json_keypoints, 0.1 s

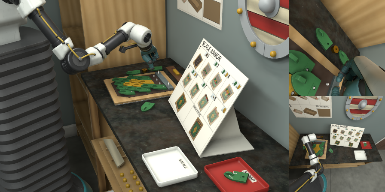R 501 -374 57, 22 -30 -93, 59 80 -12, 3, tips 18 34 107, 18 60 108, 7 44 74, -10 40 66, -21 39 60. Base. Camera -675 -1574 748, 61 66 -44, 72 -69 -4
{"arm": {"points": [474.7, -337.2, 167.7, 494.4, -382.9, 57.9, 507.8, -364.7, 55.1], "thumb": [17.9, 34.2, 106.8], "index": [18.0, 60.4, 108.2], "middle": [6.6, 43.6, 73.9], "ring": [-10.0, 39.7, 66.3], "little": [-21.5, 38.9, 59.8]}, "base": [0.0, 0.0, 0.000]}

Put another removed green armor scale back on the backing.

{"arm": {"points": [502.1, -304.1, 159.6, 530.7, -348.5, 51.2, 544.8, -330.6, 50.0], "thumb": [17.9, 34.3, 106.8], "index": [17.7, 60.9, 108.5], "middle": [6.6, 43.7, 74.0], "ring": [-10.0, 39.8, 66.3], "little": [-21.3, 38.8, 59.9]}, "base": [-0.1, -0.1, 0.000]}
